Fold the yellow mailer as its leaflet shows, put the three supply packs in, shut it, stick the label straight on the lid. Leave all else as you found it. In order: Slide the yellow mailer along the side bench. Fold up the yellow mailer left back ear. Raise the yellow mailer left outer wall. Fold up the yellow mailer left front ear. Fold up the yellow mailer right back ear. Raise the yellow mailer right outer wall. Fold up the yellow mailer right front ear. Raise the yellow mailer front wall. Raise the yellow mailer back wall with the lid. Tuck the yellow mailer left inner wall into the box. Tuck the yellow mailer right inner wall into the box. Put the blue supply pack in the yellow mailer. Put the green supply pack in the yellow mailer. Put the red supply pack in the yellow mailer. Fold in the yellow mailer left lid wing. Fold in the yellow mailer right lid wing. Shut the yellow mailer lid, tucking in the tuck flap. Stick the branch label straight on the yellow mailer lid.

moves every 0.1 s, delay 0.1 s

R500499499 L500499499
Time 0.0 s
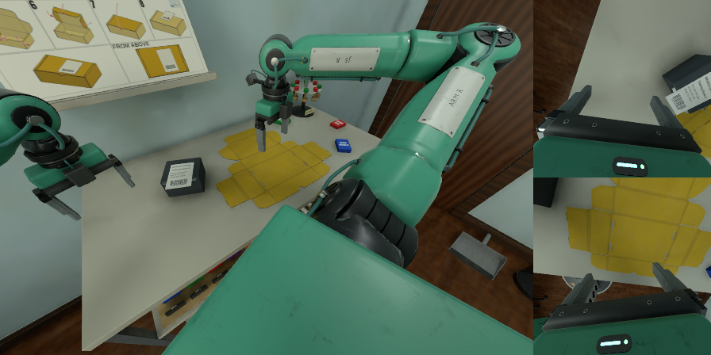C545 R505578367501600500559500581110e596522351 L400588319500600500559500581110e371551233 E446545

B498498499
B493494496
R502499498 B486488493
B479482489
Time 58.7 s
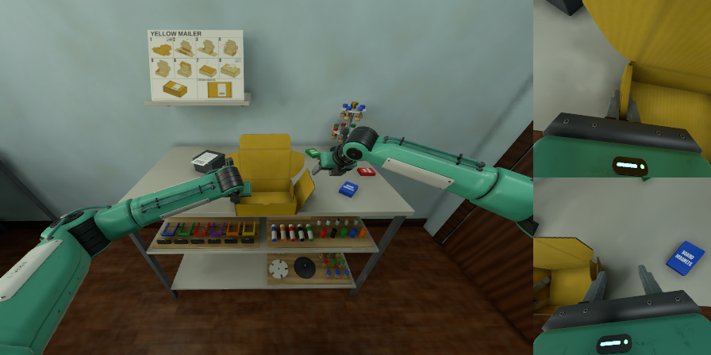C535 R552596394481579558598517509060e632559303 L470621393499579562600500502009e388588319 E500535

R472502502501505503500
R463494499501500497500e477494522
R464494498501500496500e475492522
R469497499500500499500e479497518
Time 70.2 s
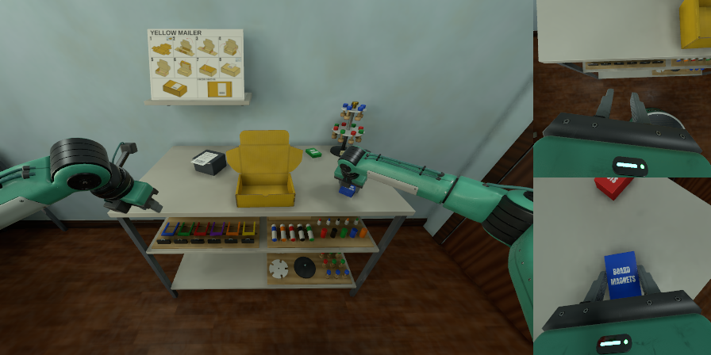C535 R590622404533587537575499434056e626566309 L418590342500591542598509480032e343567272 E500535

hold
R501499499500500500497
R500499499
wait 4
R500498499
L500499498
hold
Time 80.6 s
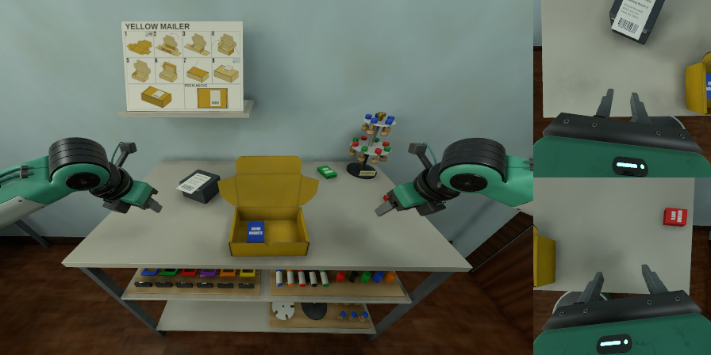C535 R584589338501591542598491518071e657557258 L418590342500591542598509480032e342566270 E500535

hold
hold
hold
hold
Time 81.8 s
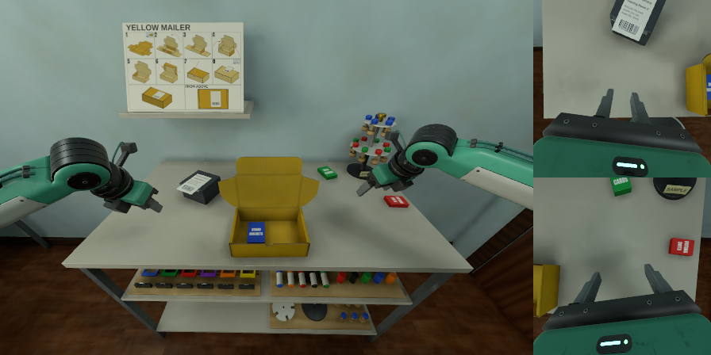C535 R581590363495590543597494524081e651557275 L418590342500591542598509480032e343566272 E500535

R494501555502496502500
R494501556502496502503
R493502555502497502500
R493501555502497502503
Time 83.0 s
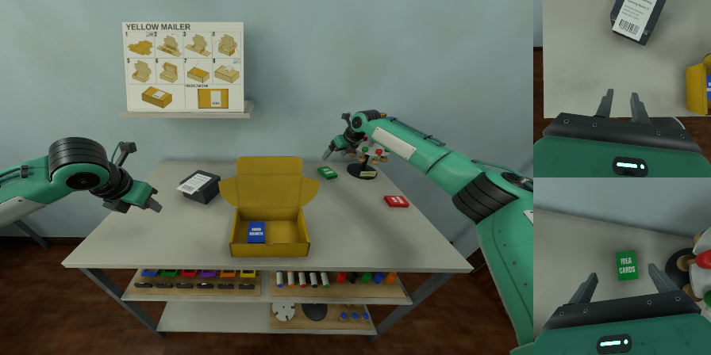C535 R574598431481587546593500537094e615561317 L418589342500591542598509480032e343566272 E500535

R501531506e491515506
hold
R501499499
hold
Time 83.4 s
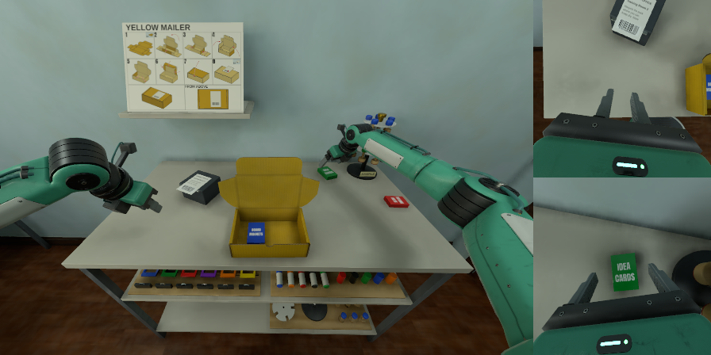C535 R574609434481587546593500538094e611566319 L418590342500591542598509480032e343566272 E500535

hold
hold
R499513502500503500497
R498527505500505500500
R498531504500504500497
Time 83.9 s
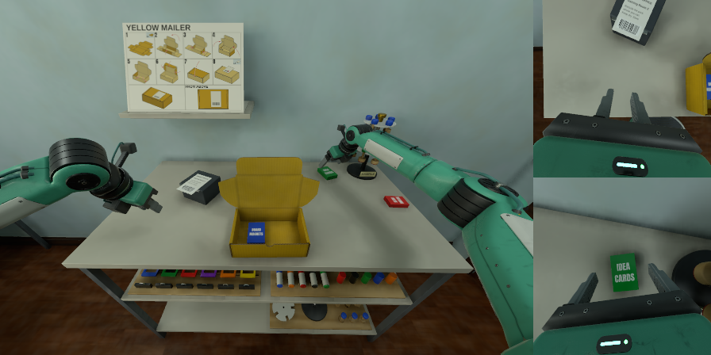C535 R574611435482587547593500536092e611567320 L418590342500591542598509480032e343566272 E500535

R500524501
R501513499500500500497
R501503498500500500500
R500499498500500500497
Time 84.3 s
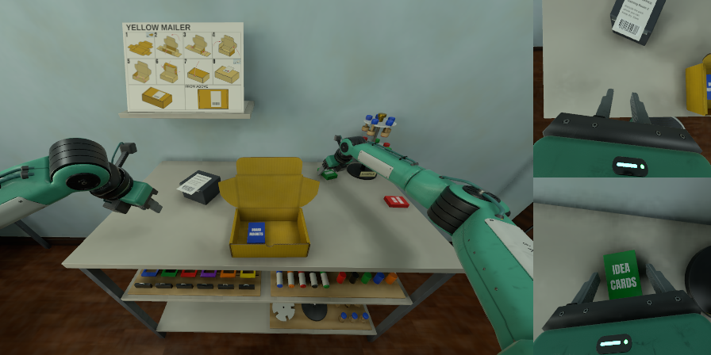C535 R574622436484587547595500533086e608572320 L418590342500591542598509480032e343566272 E500535

hold
R500499499500500500497
hold
R500498499500500500497
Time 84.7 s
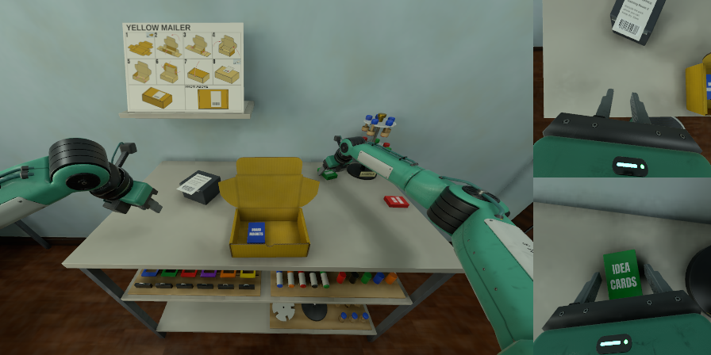C535 R574622436484587547595500533080e609572320 L418590342500591542598509480032e343566272 E500535

hold
R500499499501500500497
hold
R501499499500500500497
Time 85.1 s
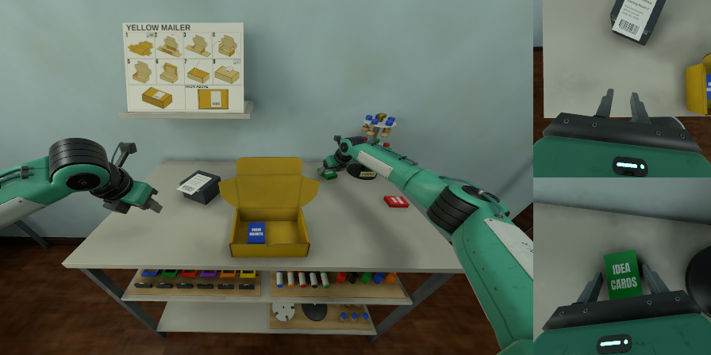C535 R574622436484587547595500533074e609572320 L418590342500591542598509480032e343566272 E500535

hold
R500499499500500500497
hold
R500499498500500500497
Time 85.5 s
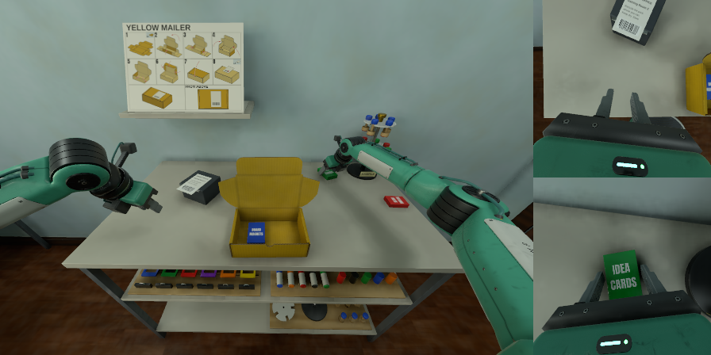C535 R574622436484587547595500533068e609572320 L418590342500591542598509480032e343566272 E500535

hold
R501499499500500500497
hold
R500499499500500500497
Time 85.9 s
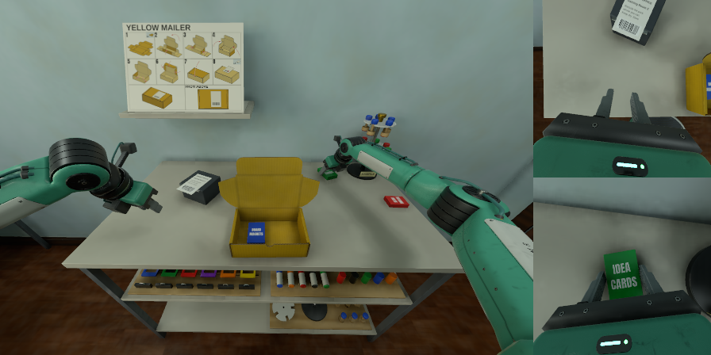C535 R574622436484587547595500533062e609572321 L418590342500591542598509480032e343566272 E500535

hold
R500499499500500500497
hold
R501499499500500500497
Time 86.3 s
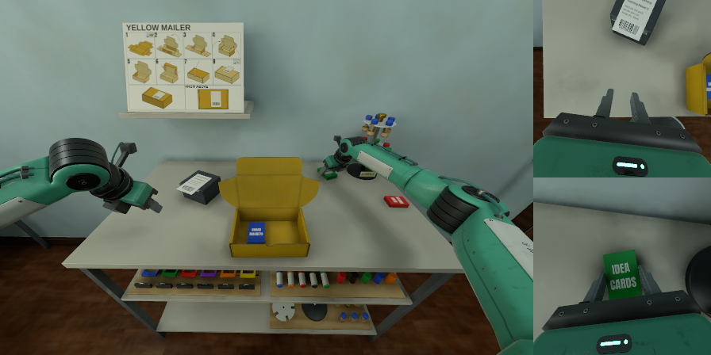C535 R574622436484587547595500533058e608572321 L418590342500591542598509480032e343566272 E500535

hold
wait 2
R500479498
R500458497e501480501
R500443494e503473500
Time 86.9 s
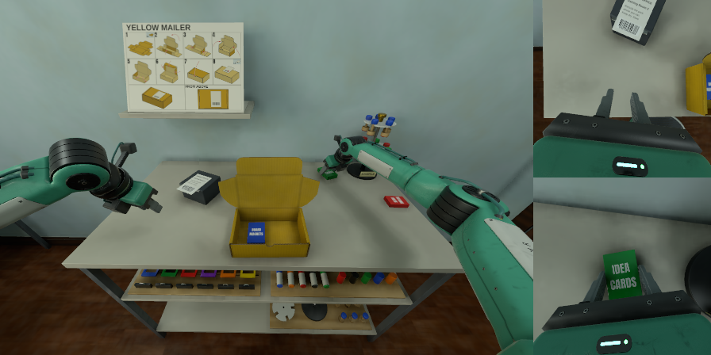C535 R574619436484587547595500533058e609571320 L418590342500591542598509480032e343566272 E500535

R500443488e507475498
R499457473501501500500e522483487
R499476455500502500500e537491475
R499489444500503500500e541496470
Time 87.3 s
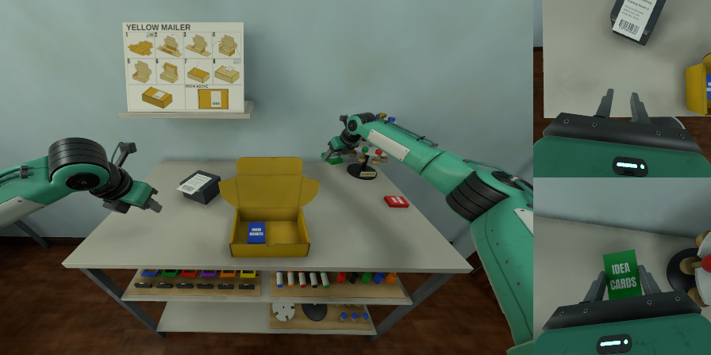C535 R573597430484587548595499532058e615560317 L418589342500591542598509480032e343566272 E500535

R498492440500503500500e538497469
R497496438500504500500e534499469 L500500499
R497496438500504501500e532499467
R497496437499503501500e529499467
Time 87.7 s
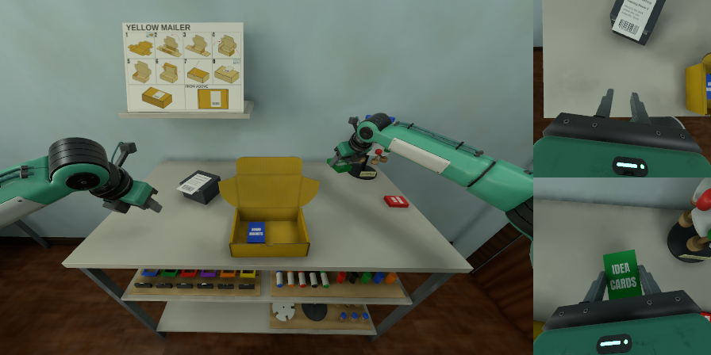C535 R572594406487586549596499527058e632559303 L418590342500591542598509480032e342566272 E500535

R497496438499503500500e525499469
R497495438499503500500e522497470
R497496438499503500500
R497496438499503500500
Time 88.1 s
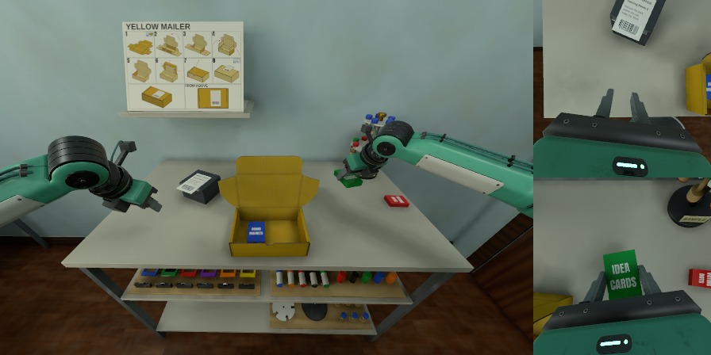C535 R571592379489586549598499522058e644557289 L418589342500591542598509480032e343566272 E500535

R495496440499503500500
R485498449499504500500
R471501460500504501500
R455504474500504501500e481495531
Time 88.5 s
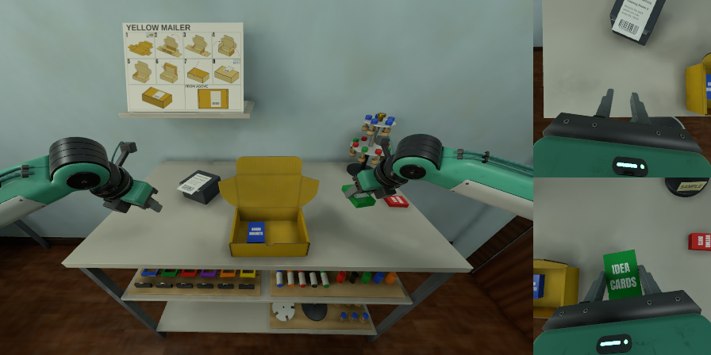C535 R567591355492586550599499517058e649557279 L418589343500591542598509480032e342566273 E500535

R444506484499504500500e467492550
R439506489499505500500e457494558
R439507488499505500500e450495557
R440506488500504500500e446496553
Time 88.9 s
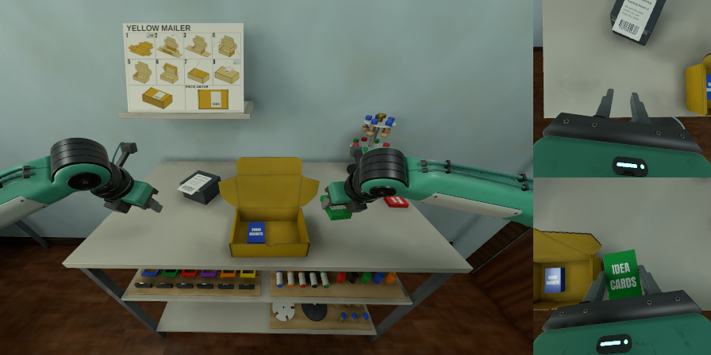C535 R546593347495587550600500510058e638555297 L418590343500591542598509480032e343567272 E500535

R440505488500504501500e442495548
R441506488500505501500
R445506489500504500500
R466503492500502500500
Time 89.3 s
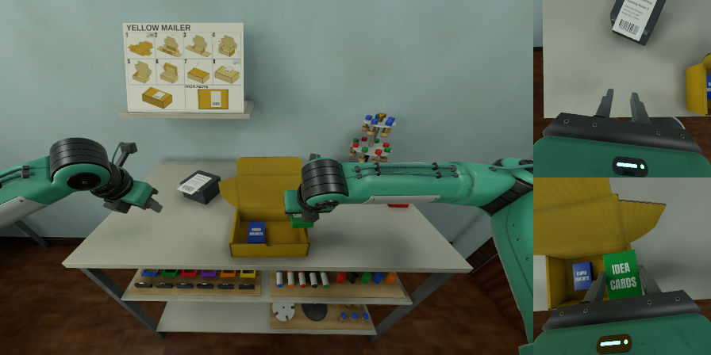C535 R520596342499587550600500502058e613553319 L418590342500591542598509480032e343566272 E500535

R489500496
hold
hold
hold
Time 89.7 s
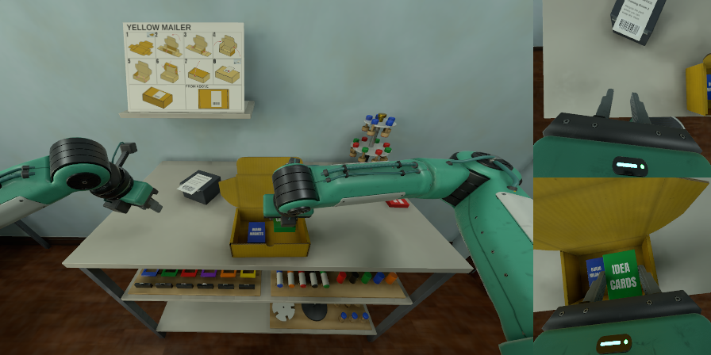C535 R511597341500587550600499500058e603553324 L418590342500591542598509480032e343566272 E500535

hold
R501516507
R502534514
R503543512e502525500
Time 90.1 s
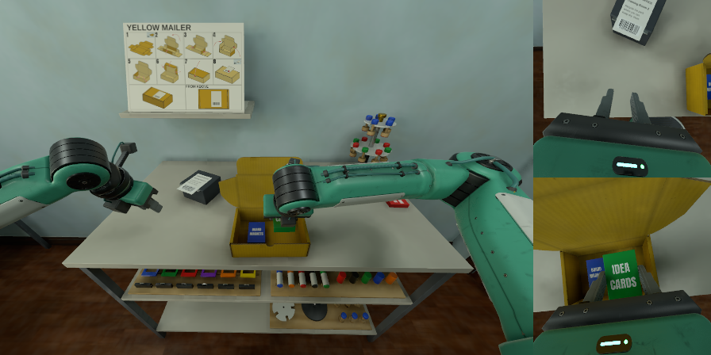C535 R511600342500587550600500501058e603555324 L418590342501591542598509480032e343566272 E500535

R502542506e501522500 Le501499501
R501535501e500520500
R500526499501500500511e500516500 Le501502502
R501513499
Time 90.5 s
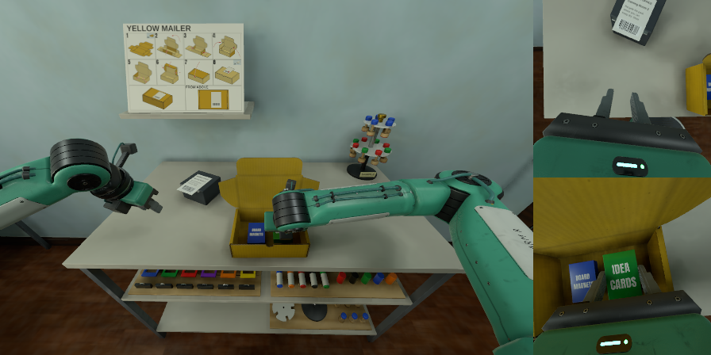C535 R511617346500587550600500501058e603564324 L418589342500591542598509480032e343567272 E500535

R501503499
hold
hold
hold
hold
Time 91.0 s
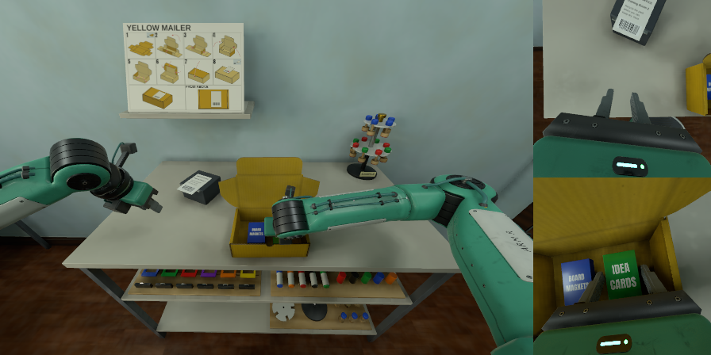C535 R511621346500586550600499501069e603567324 L418590342500591542598509480032e343567272 E500535

hold
L502498499
R502499499
hold
R501499499
hold
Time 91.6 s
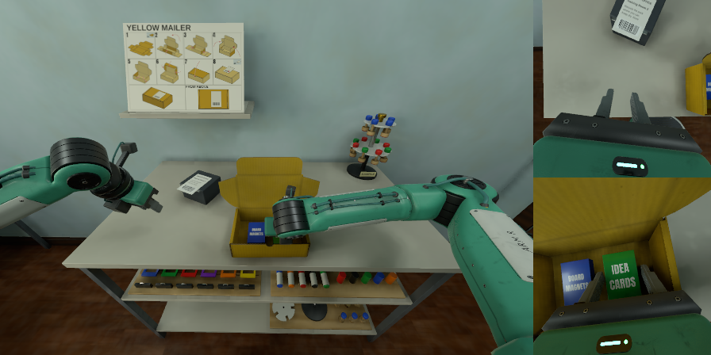C535 R512621345500586550600499501069e604567324 L418590342500591542598509480032e343567272 E500535

R500496499500500500503
R501481496
R501463493500500501503
R501450488e501470499
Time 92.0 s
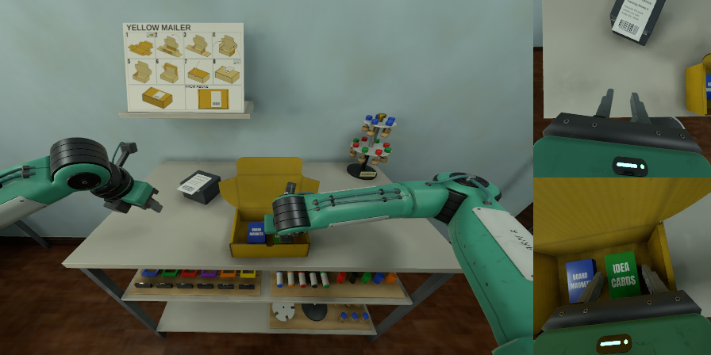C535 R511616344500587550600499501075e604565324 L418590342500591542598509480032e343567272 E500535

R505448486500502500503 Le500501501
R526462495500510499500 L501499499
R549480505500518500500
R561491510499523500500
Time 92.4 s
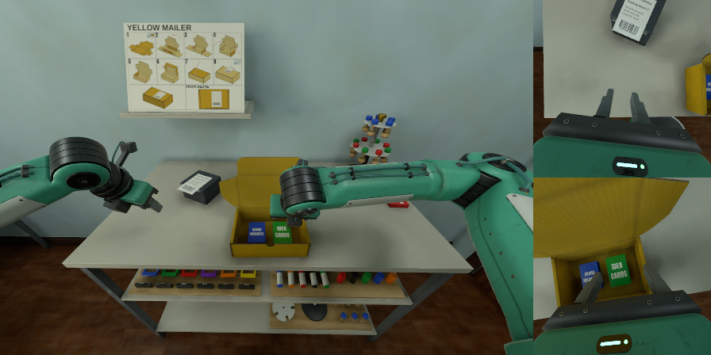C535 R519598342505586550600499491078e607553322 L419590342501591542598508480032e344566273 E500535

R562491511500524500505
R560491510500523500500e534489473
R560490510500523500503e534483470
R560489510500524499500e531490472
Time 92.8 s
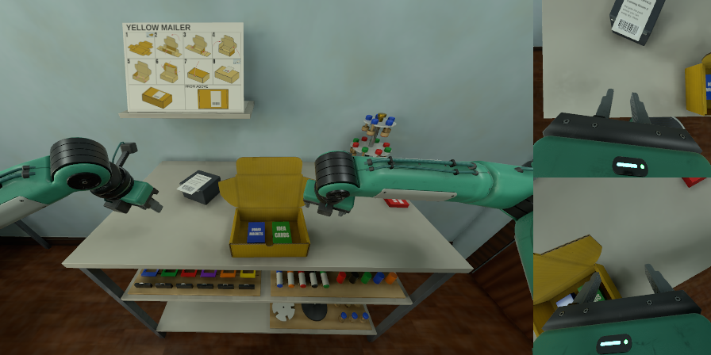C535 R544594346521587545591500458086e623551311 L418590342500591542598509480032e343567272 E500535

R560491510500524499500e527499474
R559493513500523500500e526502474
R559495516500522500500e521504477
R557498519500521499500e517504481
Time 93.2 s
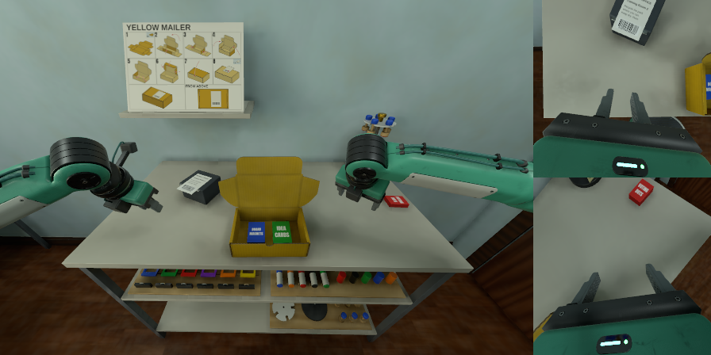C535 R570591352535587535571500429086e635549299 L418589342500591542598509480032e343567273 E500535

R556501522500520499500e513506485
R555502525501519500500e510506488
R555501525501519500500e506503492
R555501524500520499500e503502496
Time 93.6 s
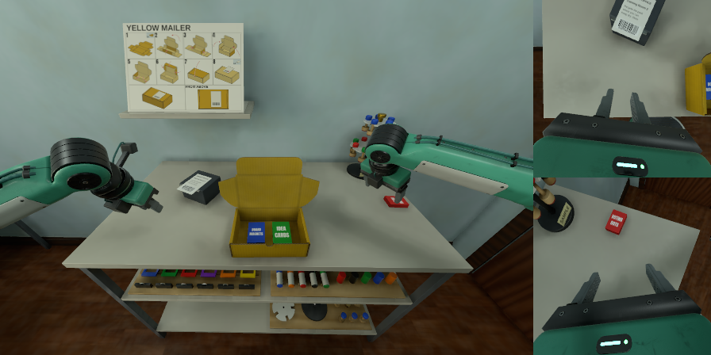C535 R594592362544587523546500411086e642551291 L418590342500591542598509480032e343567272 E500535

R555501524500520499500e500502500
R555501525501519499500e498501503
R554502525501519500500
R550507524500518500500
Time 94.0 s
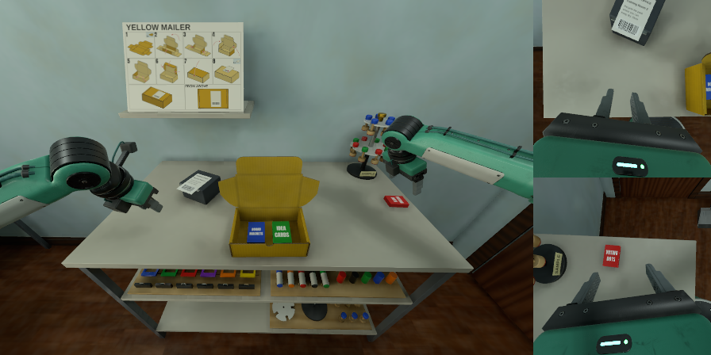C535 R619592372549587509518500402086e642551290 L418589342500591542598509480032e343566273 E500535

R542515522500515499500
R524532519501508499500
R507546515e492515512
R499534508
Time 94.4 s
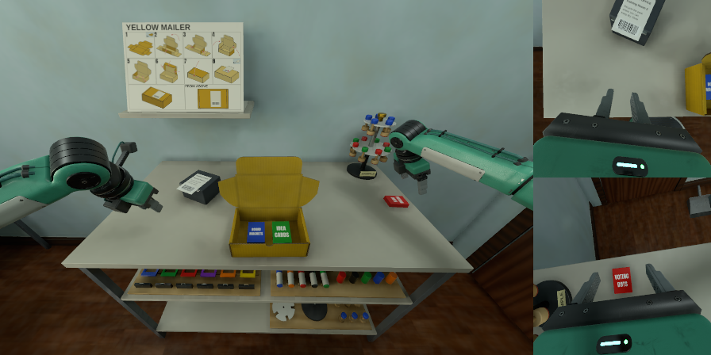C535 R634602381550587499499499400086e640555294 L418589342500591542598509480032e343566272 E500535

R498511502
hold
R499498499500500500500
hold
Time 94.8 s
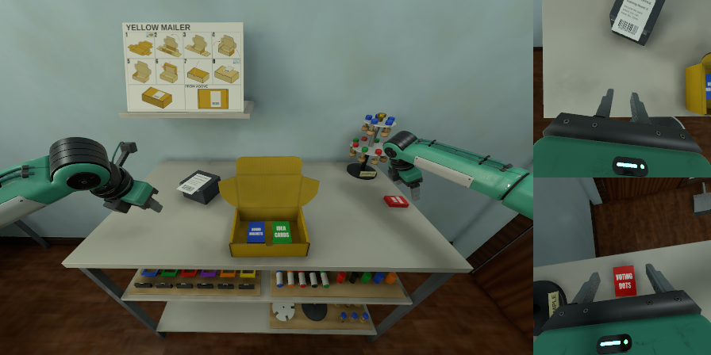C535 R633608383550587500500500400086e639557296 L418589342500591542598509480032e343566272 E500535

hold
hold
R499499499 L499499499
R498499499
L499500499
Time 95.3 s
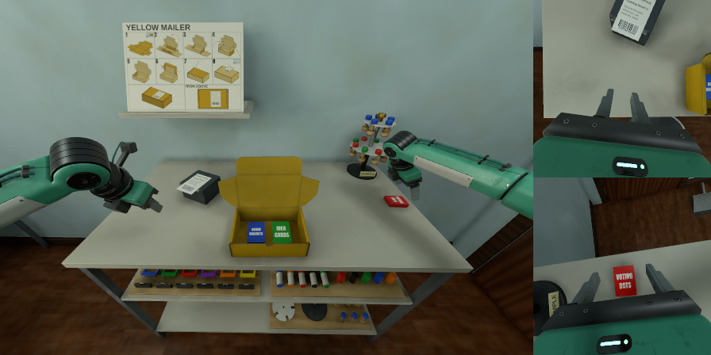C535 R633608383550587500500500400086e639557296 L418589342500591542598509480032e343566272 E500535

hold
hold
hold
R493512498500503500497
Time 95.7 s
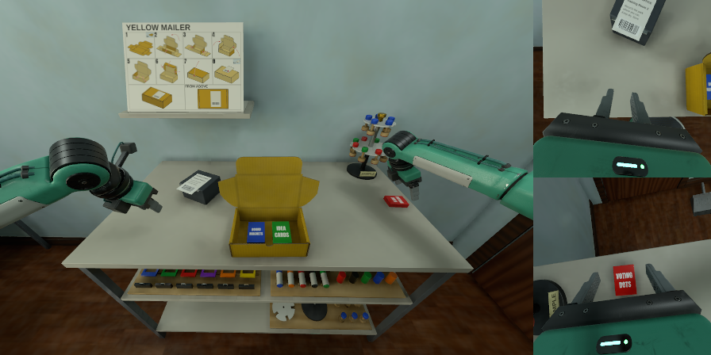C535 R633608383550587500500500400086e638557296 L418590342500591542598509480032e343566272 E500535

R487525498500506500500
R490531499500505500497
R497527500
R499515499501500500497
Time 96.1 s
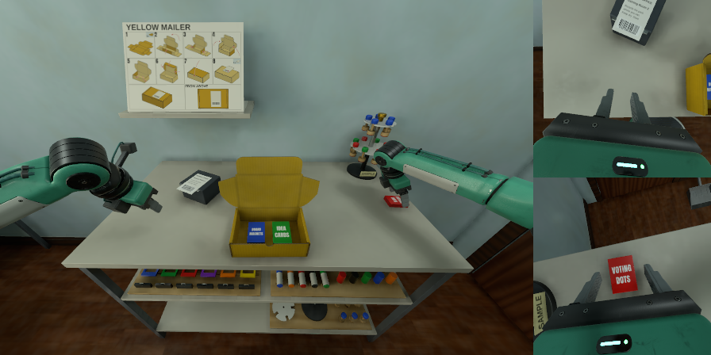C535 R629619382550587496494500400080e637561298 L418590342500591542598509480032e343566272 E500535

R499504499
R500499499500500500497
R500499499
R500499499500500500497
